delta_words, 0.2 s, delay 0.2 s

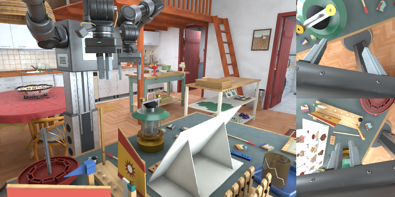R -144 74 621, 0 100 0, -95 0 32, 15. L -90 117 908, 0 100 0, -99 0 -13, 79. Base. Camera 490, 0 24 97, 100 0 0

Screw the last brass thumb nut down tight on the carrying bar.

R right 0 tipaway 0 L left 23 down 5 away 19 ccw 6 close 1 B500500500
